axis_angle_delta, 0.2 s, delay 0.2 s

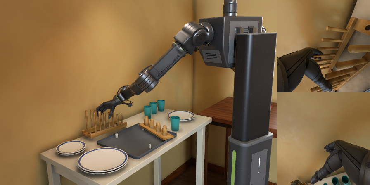R 581 -85 1252, -3 96 -29, 100 4 0, 81, tips 13 -10 103, 18 89 104, 3 90 105, -11 90 102, -24 88 86. L 512 510 901, -24 60 -76, -93 -36 1, 81, tips 3 7 102, 20 -93 101, 4 -84 102, -10 -100 96, -23 -97 79. Base. Camera -861 1039 1386, 85 -48 -23, -49 -87 -3

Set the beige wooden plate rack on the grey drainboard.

right position: -0.1 0.0 0.0; rotation: 0.18 -0.98 -0.09 0.1
left position: 0.0 0.0 2.8; rotation: 0.46 0.83 0.31 0.1; gripper: 6.8; thumb: -0.1 -1.5 0.2; index: -0.1 0.7 0.2; middle: 0.0 0.6 0.1; ring: 0.0 -0.1 0.0; little: 0.0 0.0 0.0
